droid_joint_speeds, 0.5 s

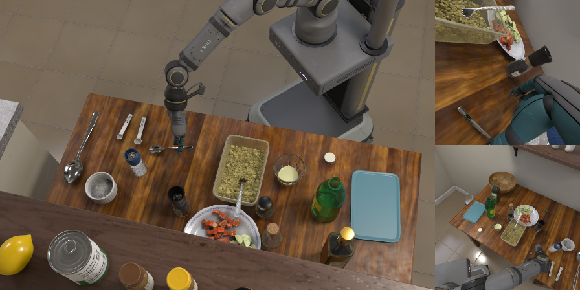R joints 0 49 4 68 -142 -40 92, 640 110 76, 17 -9 -98, 46 89 0, 60, tips 13 -10 103, 13 89 104, 5 36 63. Torso joints 509. Camera 798 796 1398, -17 -41 -90, -86 51 -7

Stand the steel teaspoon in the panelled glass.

[0.01, 0.15, 0.02, -0.05, 0.05, 0.08, -0.09, 0.67, 0.002, 0.038, -0.030, 0.002, -0.039, -0.027, 0.000, 0.000, 0.000, 0.000]
